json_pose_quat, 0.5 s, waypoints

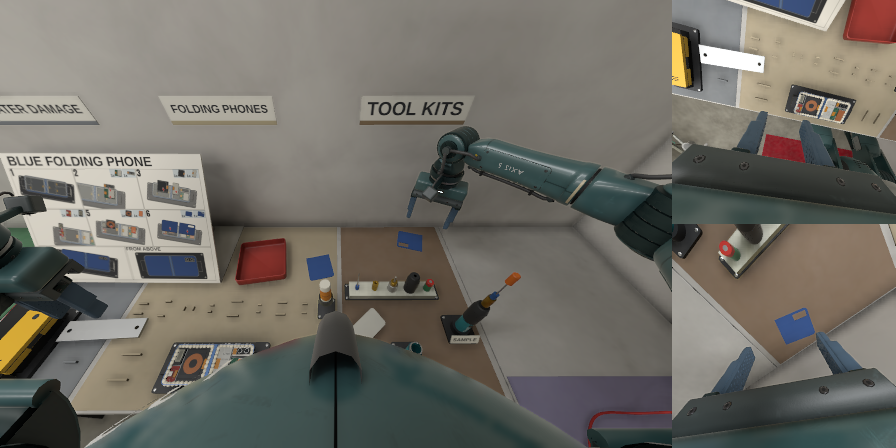R 541 -249 930, 0 0 -100, 44 90 0, 86. L 250 383 1030, 0 0 -100, 1 -100 0, 46. Base. Head 0 46. Camera 110 0 1355, 69 0 -72, 0 -100 0
{"right": {"position": [0.541, -0.249, 0.930], "rotation": [0.002, -0.227, -0.974, 0.001], "gripper": 0.086}, "left": {"position": [0.250, 0.383, 1.030], "rotation": [0.001, 1.000, 0.004, 0.000], "gripper": 0.046}, "base": [0.000, 0.000, 0.000], "head": [-0.001, 0.803]}

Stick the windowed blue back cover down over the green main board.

{"right": {"position": [0.565, -0.235, 0.862], "rotation": [-0.001, -0.137, -0.991, 0.000]}, "left": {"position": [0.249, 0.384, 1.030], "rotation": [-0.003, 1.000, 0.005, 0.002]}, "head": [0.001, 0.801]}
